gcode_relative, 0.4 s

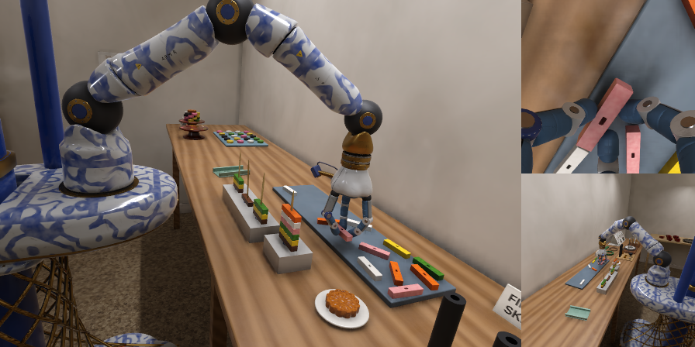R 578 -207 59, 0 0 -100, 100 0 0, 21, tips 0 -19 146, 15 9 146, -16 9 146. Base. Camera 168 -730 383, 34 89 -31, 94 -33 7

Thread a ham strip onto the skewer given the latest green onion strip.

G91 G1 X-49.0 Y39.4 Z72.6 A0.1 B0.8 C0.0 S5.7
M100 (index) -0.5 -1.5 0.2
